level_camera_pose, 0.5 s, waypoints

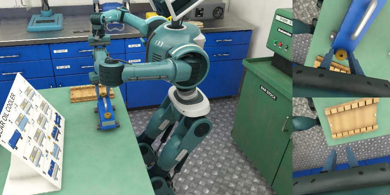R -240 572 1348, 0 100 0, -97 0 -26, 28. L -202 670 1121, 0 100 0, -88 0 -47, 41. Base. Camera 750, 1 52 85, 100 -2 0
R440643587500600500403500474028 L449668530500600500412500453041 B500500500

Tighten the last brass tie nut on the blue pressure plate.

L450668530500600500490500400041
